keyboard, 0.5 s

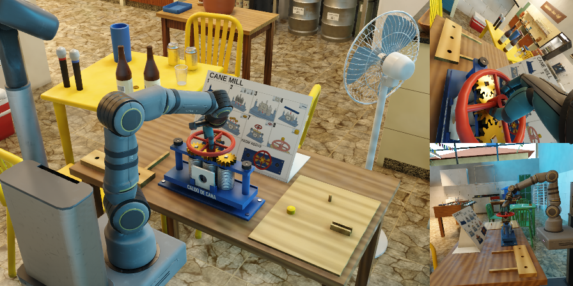R -19 802 1304, 3 100 0, -21 1 98, 23, tips 12 21 104, 18 56 105, 3 57 105. Base. Camera 985, 0 52 85, 100 0 0

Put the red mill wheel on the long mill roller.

> f5 w1 z6 thumb -2 -22 6 index 1 16 4 middle 0 10 3
